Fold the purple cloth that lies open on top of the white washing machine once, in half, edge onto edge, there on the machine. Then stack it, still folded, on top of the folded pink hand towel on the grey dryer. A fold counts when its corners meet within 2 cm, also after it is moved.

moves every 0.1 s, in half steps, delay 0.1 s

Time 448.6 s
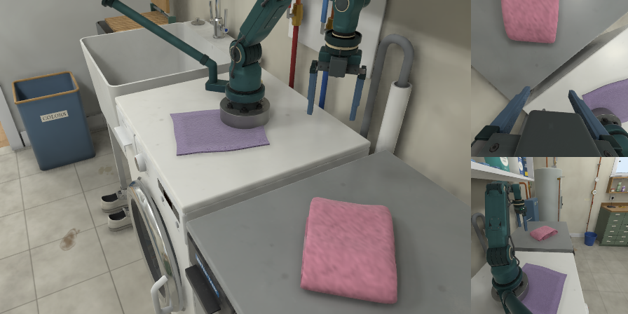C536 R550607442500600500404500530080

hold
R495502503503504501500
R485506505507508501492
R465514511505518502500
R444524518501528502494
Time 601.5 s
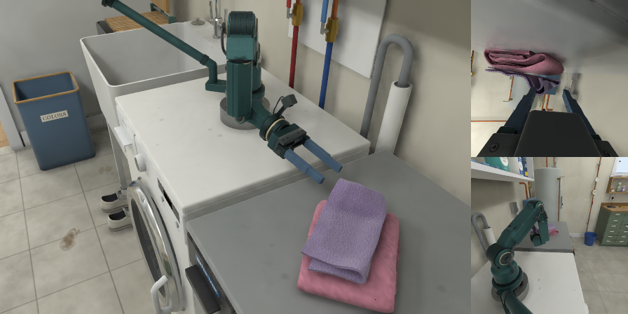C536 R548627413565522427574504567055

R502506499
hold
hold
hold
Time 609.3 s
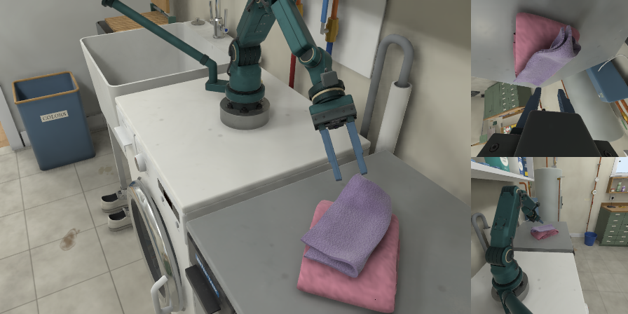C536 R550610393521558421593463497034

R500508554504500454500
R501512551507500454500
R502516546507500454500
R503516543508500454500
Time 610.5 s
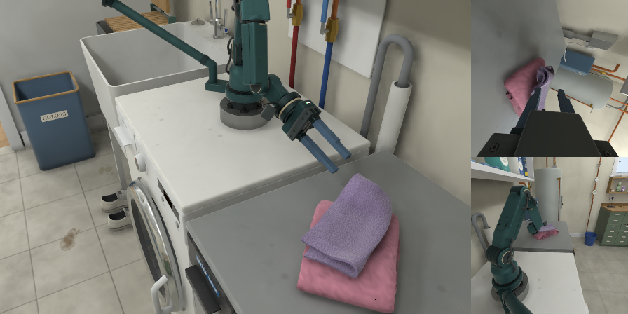C536 R551618411558536427537408484034

R511522495510500457500
R513522489506498459500
R511518486504498462500
R509514487502498472500
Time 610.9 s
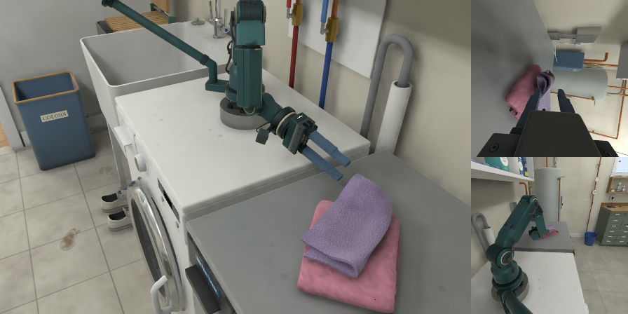C536 R553622410566524429512403479034

R506508490500498482500
hold
hold
R500500500
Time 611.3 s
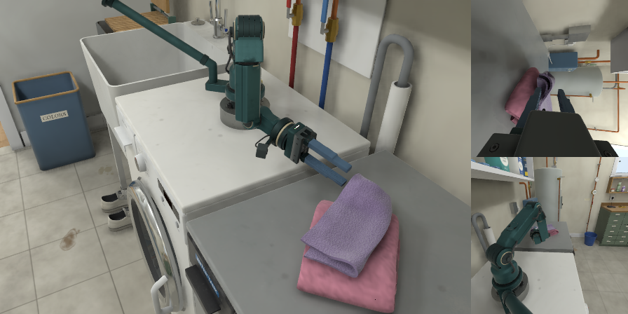C536 R554623409569517430502402478034

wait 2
R504500498
R508500494
R513500487
R518500482503500501500
R519498480
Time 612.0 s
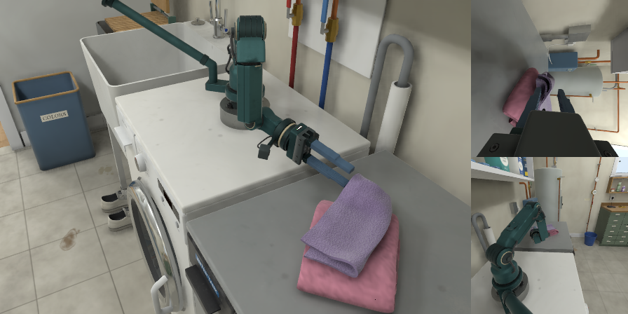C536 R555623407569517430502402478034

R520496481
R520496481
R518496482
R515498486
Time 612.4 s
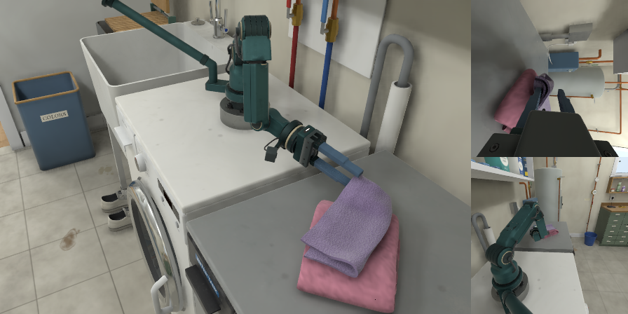C536 R559623404569518430502403477034

R510498488
R507500492
hold
R502500499
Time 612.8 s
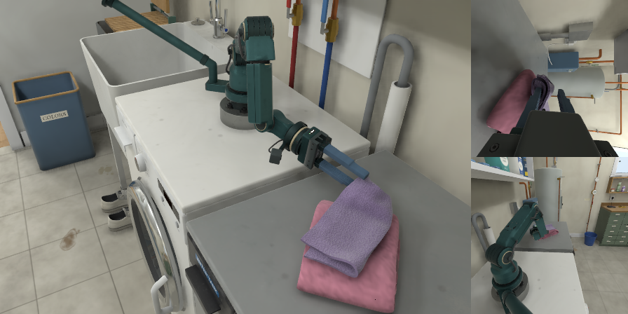C536 R561622402569518430502403477034

hold
hold
R500500500500500500466
hold
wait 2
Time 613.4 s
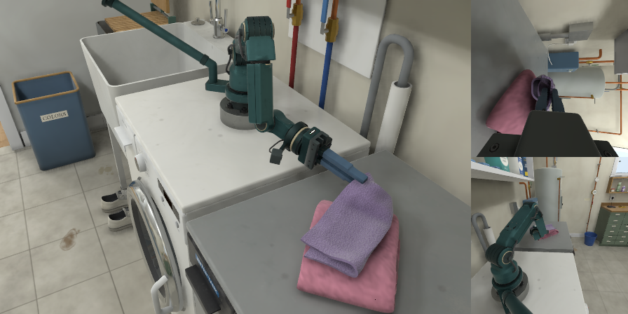C536 R561622402569518430502403477005

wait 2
R497494499501498497500
R496488497504496494500
R494478496505494488500
R493474495508492485500
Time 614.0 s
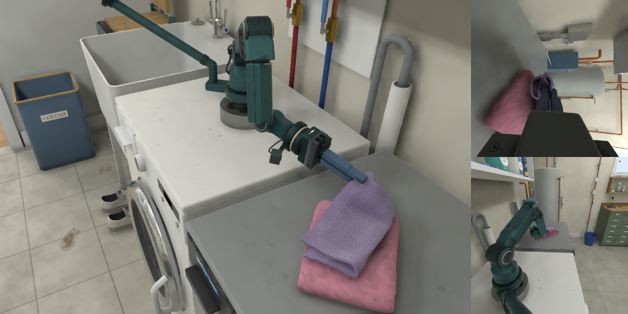C536 R561622402570517431501403477005

R490470494510490484500
R490470494510488484500
R489470492508488485500
R489470492508488485500
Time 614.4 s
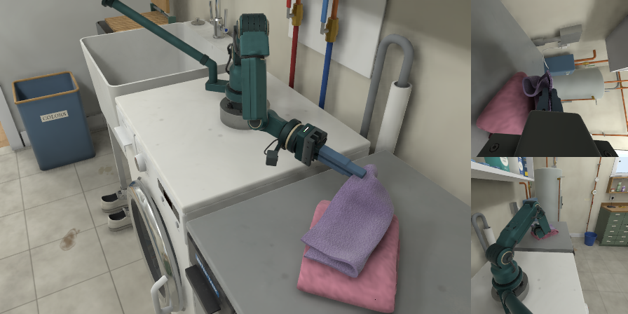C536 R559617401575515436495404472005

R488472490509486487500
R487474491510486488500
R489478492509488491500
R490484494505492493500
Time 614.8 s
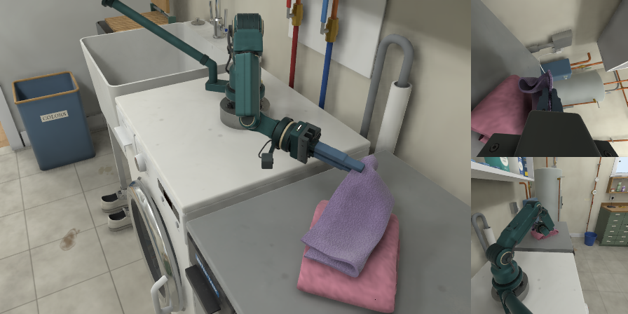C536 R557612399582511444489407466005

R496490496
R496496497501498497500
hold
hold
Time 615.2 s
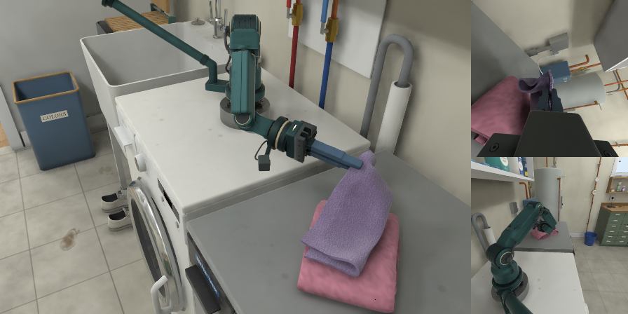C536 R556610399584510446488408464005

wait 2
R498502505500498500500
R497506513501496502500
R494512519499494503500
R492516524498494505500
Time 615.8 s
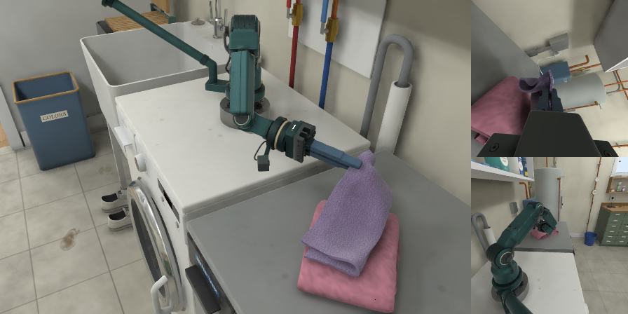C536 R556610399584510447489408464005

R491520527496494506500
R493524526495492507500
R494526525493492508500
R494528523493492508500
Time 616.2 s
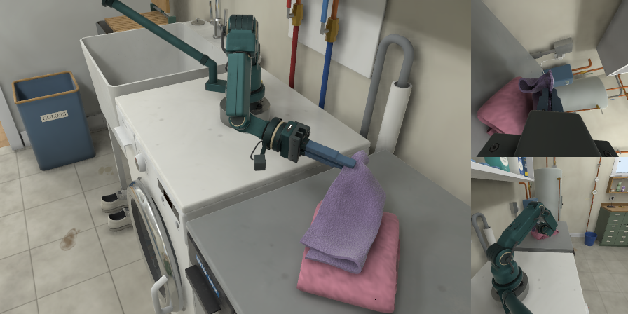C536 R554613403586512450493407465005

R493530521491494509500
R495530521491494509500
R495530518487494511500
R496530515486494512500
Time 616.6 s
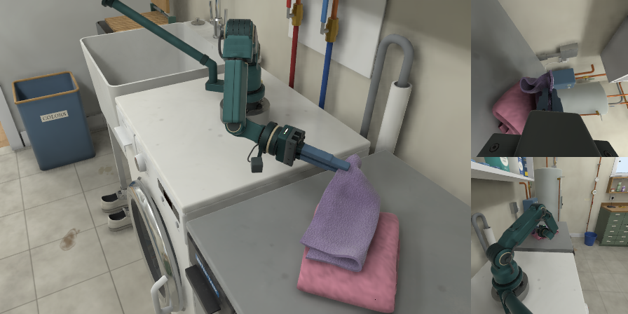C536 R553619408587514453500404471005

R496528511485494514500
R496528511487494513500
R497524508487496511500
R497520508491496509500
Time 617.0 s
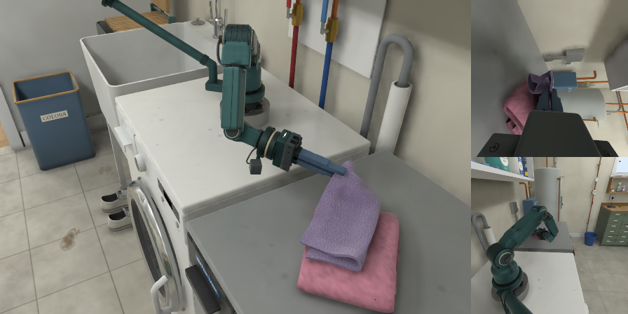C536 R552624410588517455508403479005

R500512504494498505500
hold
hold
R500500500
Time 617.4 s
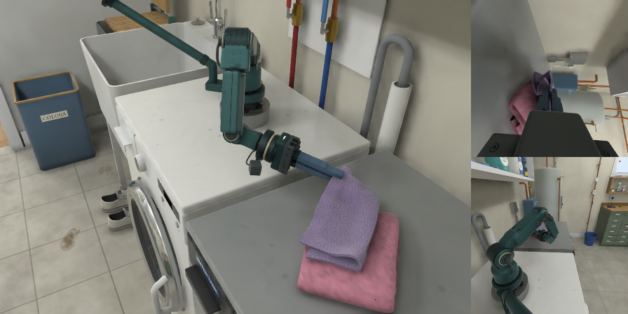C536 R552626410588517455510402482005

hold
R500500500498500501507
R500502500495500503500
R500504500493500504513
R501500502493498504500
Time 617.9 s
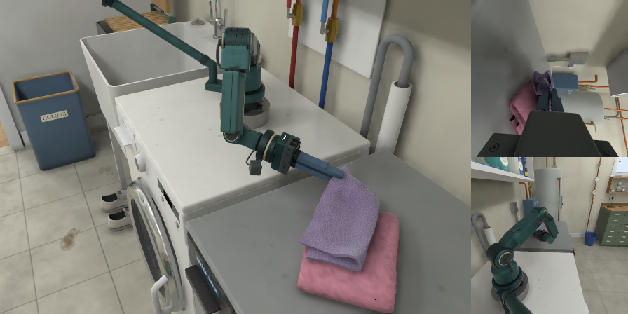C536 R552626410588517455511402484018

R501494502495498503511
R503492505
R503496510498500501506
R502504517
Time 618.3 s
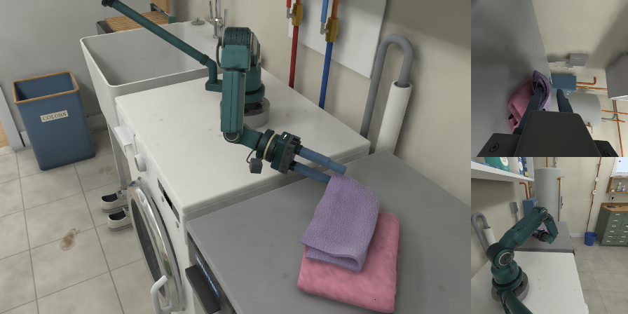C536 R552625411588517455513402487029

R497508521498500501504
R486510522
R474508524
R463504525499500503500
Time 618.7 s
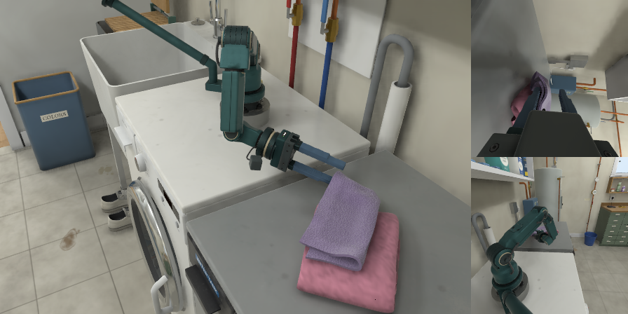C536 R552626414587517455513402488039

R460496527495502509500
R467486523483504524500
R478478520471506541500
R489472514462506554500
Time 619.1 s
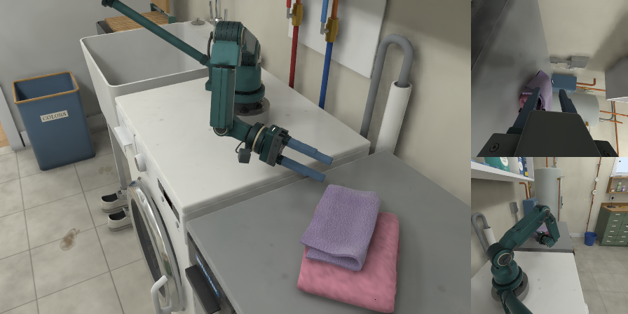C536 R546626418586520453518402491039

R495470512457504561500
R500470504453500563500
R503472501453496563500
R507474496453492563500
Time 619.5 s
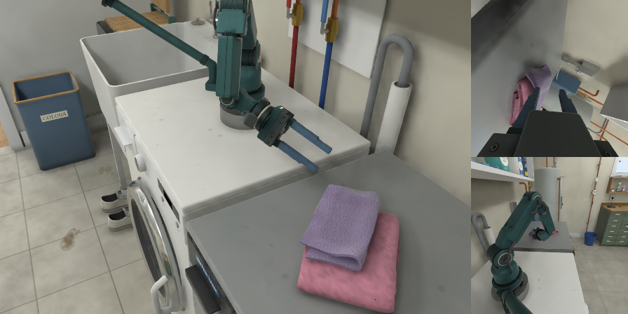C536 R544620420573537443554417516039

R507474496453490563500
R511474490453486563500
R513474487453484563500
R518474482456482564500
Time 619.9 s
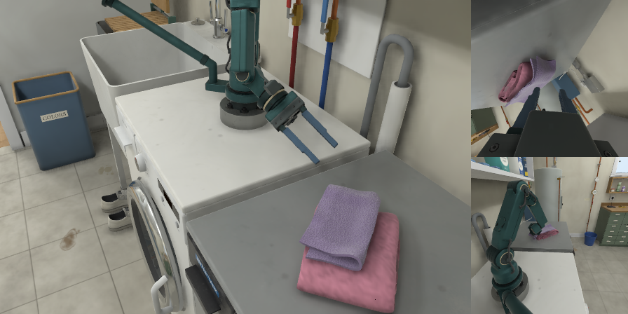C536 R545617420562545436576446536039

R518476482458480563500
R516480483465482555500
R513484487474486542500
R509490491485492523500
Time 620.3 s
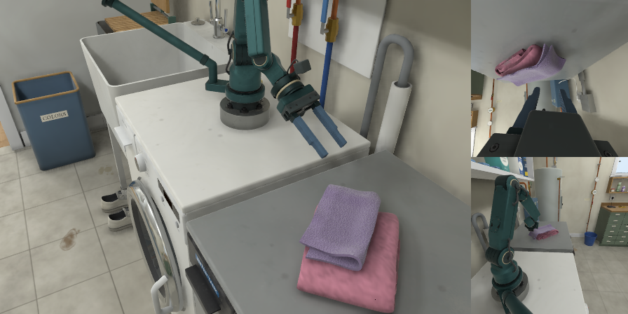C536 R548613417552549430584487554039

R504494496492496511500
hold
R500500500
hold
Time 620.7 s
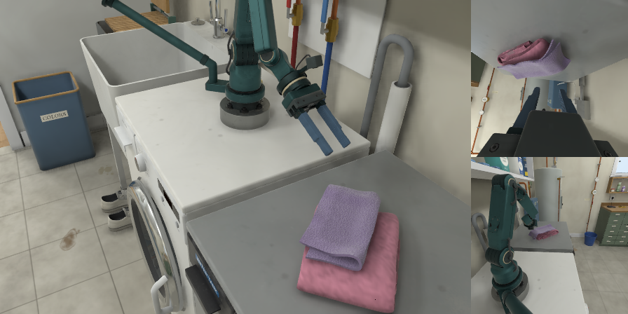C536 R550611415549550429582500557039

hold
R496500487501506502497
R490500471502510504490
R482498444503520505500
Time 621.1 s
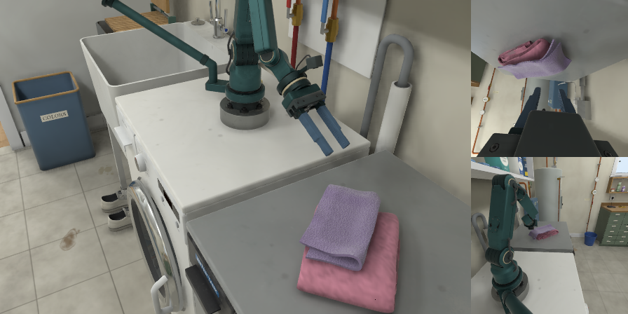C536 R549611414547551428584501555029

R473498422504528507500
R464500404504536507500
R460504397505542506500
R459512393507544505500
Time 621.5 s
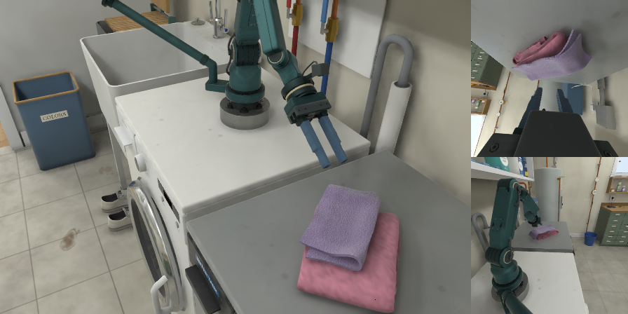C536 R545611401534554422591503541029

R457516394508546503497
R455522395509546500500
R457528399509546496500
R459534409510544493500
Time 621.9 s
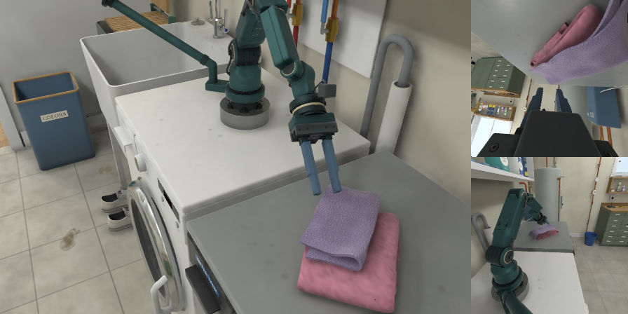C536 R537616381509559420599502513026

R466538421509542491500
R472538434508538489500
R478538446505534488500
R485530461504526489500
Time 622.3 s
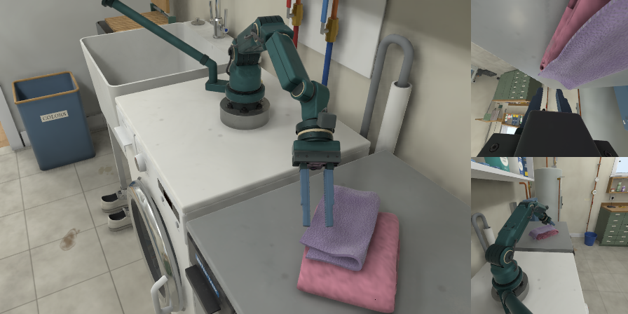C536 R531622369494563423599496490026

R489522474503518492500
R495512485
hold
hold
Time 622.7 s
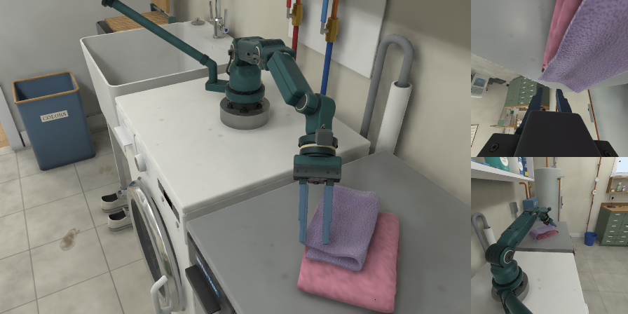C536 R530625366490564424598493482026

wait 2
R499502498
R498506496
R498510492
R498512492
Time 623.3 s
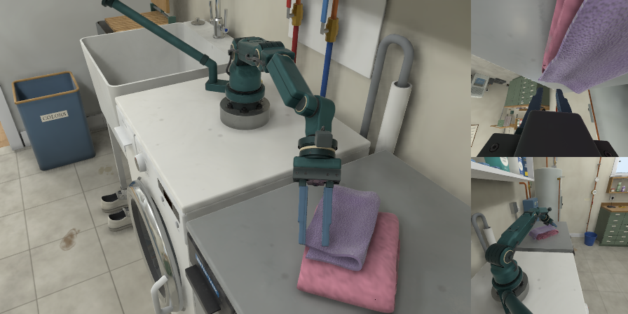C536 R530626365490564424598493482026

R497512490
R498512492
R498514492
R500514496
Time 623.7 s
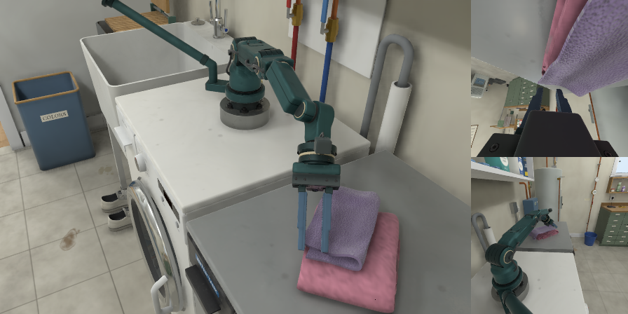C536 R530628364490564424598493482026

R499514498
R500514500
R500514500
R500514500
